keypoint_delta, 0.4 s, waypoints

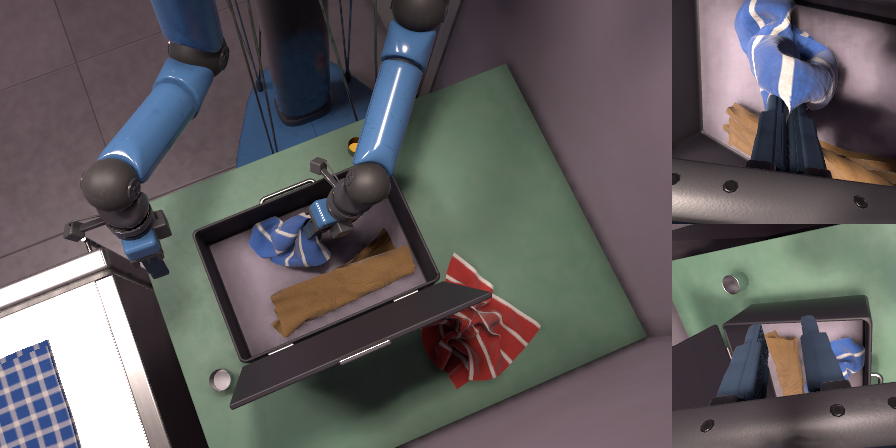R -303 1049 177, 4 95 -32, -37 31 87, 31. L -45 1231 270, -46 87 -18, 80 49 34, 6. Base. Camera 1339, 0 97 22, 100 0 0

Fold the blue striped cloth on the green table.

R501499499498501501498501502 L526526512493495494503501498 B501500500
